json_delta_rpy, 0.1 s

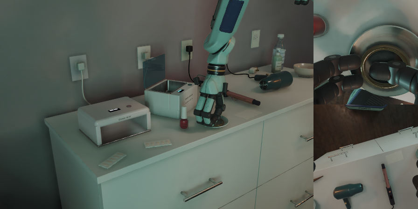R 531 27 419, 0 0 -100, 0 100 0, 152, tips 0 -92 177, 15 90 178, -15 90 178. L 567 398 12, -8 11 -99, 58 -80 -14, 9, tips 0 17 159, 15 -15 160, -15 -14 158. Camera -333 818 457, 91 -23 -35, -26 -97 -3

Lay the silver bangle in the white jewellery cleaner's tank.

{"left": {"grip": 0.07}}
